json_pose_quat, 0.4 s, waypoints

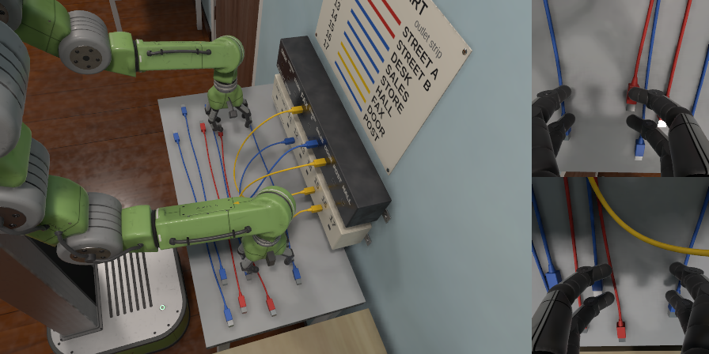R 421 -229 33, 0 0 -100, 100 -1 0, 64, tips 19 -17 146, 18 63 147, -18 63 147, -18 -15 145. L 441 201 33, 0 0 -100, -100 1 0, 64, tips 18 16 146, 18 -63 147, -18 -63 147, -18 15 146. Base. Camera 254 -530 925, 23 49 -84, 95 -29 10
{"right": {"position": [0.421, -0.229, 0.033], "rotation": [0.000, -0.710, -0.704, 0.001], "gripper": 0.064, "thumb": [0.019, -0.017, 0.146], "index": [0.018, 0.063, 0.147], "middle": [-0.018, 0.063, 0.147], "ring": [-0.018, -0.015, 0.145]}, "left": {"position": [0.441, 0.201, 0.033], "rotation": [0.000, 0.703, -0.712, -0.001], "gripper": 0.064, "thumb": [0.018, 0.016, 0.146], "index": [0.018, -0.063, 0.147], "middle": [-0.018, -0.063, 0.147], "ring": [-0.018, 0.015, 0.146]}, "base": [0.000, 0.000, 0.000]}

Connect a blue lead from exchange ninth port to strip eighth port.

{"right": {"position": [0.450, -0.237, 0.038], "gripper": 0.084, "thumb": [0.019, -0.051, 0.147], "index": [0.018, 0.044, 0.147], "middle": [-0.018, 0.044, 0.146], "ring": [-0.018, -0.018, 0.146]}, "left": {"position": [0.469, 0.207, 0.038], "rotation": [0.000, 0.703, -0.712, 0.000], "gripper": 0.084, "thumb": [0.018, 0.052, 0.147], "index": [0.018, -0.044, 0.146], "middle": [-0.018, -0.044, 0.146], "ring": [-0.018, 0.018, 0.147]}}
